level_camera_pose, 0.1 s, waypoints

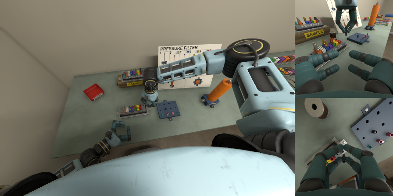R 15 533 295, 1 100 0, 87 -1 -49, 0, tips 19 -7 130, 19 6 130, -19 11 131, -19 -11 131. L -107 549 162, 63 22 74, 76 0 -65, 20, tips 19 18 109, 19 -18 109, -19 -18 109, -19 18 109. Base. Head -11 58. Camera 624, 0 85 52, 100 0 0
R504633324501600500587499451000t500500500i500500500m500500500r500500500 L473637290563522574576500435020t500500500i500500500m500500500r500500500 B500500500 E500500

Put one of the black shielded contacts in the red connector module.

R493633319500600500587500451000t500502499i500497498m500493497r500507497
